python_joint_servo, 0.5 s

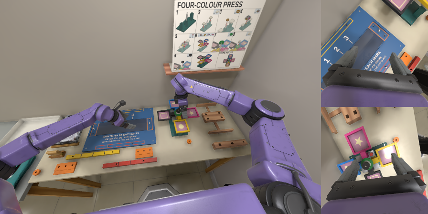R joints 86 41 93 92 32 130 106, 530 -222 1022, -5 -26 -97, -98 21 -1, 94. L joints 77 55 89 106 71 58 -28, 532 128 964, 25 -47 -85, -88 -47 0, 94. Torso joints 826. Base. Head -8 49. Camera 127 -12 1539, 65 -10 -75, -15 -99 0
right.servo_j([1.495, 0.710, 1.619, 1.612, 0.566, 2.270, 1.853])
right.gripper.move(0.094)
left.servo_j([1.351, 0.962, 1.547, 1.857, 1.236, 1.010, -0.494])
left.gripper.move(0.094)
torso.move(0.826)
base.move(0.000, 0.000, 0.000)
head.move(-0.146, 0.854)

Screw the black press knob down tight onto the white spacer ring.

right.servo_j([1.685, 0.835, 1.424, 1.970, 0.471, 2.192, 1.424])
left.servo_j([1.355, 0.963, 1.548, 1.860, 1.237, 1.014, -0.494])
torso.move(0.824)
